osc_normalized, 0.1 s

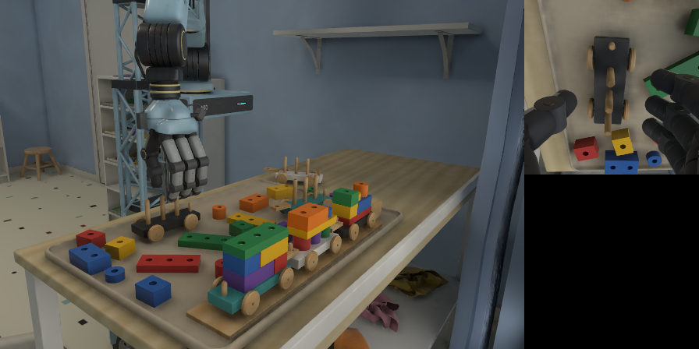R 479 -498 115, 1 1 -100, 99 -13 1, 73, tips 0 -49 176, 30 48 178, 0 47 178, -30 48 178. Base. Camera 1096 -1063 357, -54 80 -26, 82 57 2

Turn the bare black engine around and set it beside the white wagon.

[0.002, -0.001, -0.005, 0.000, 0.000, 0.000, 0.03, 0.000, 0.000, 0.000, 0.000, 0.000, 0.000, 0.000, 0.000, 0.000, 0.000, 0.000, 0.000, 0.000, 0.000, 0.000]
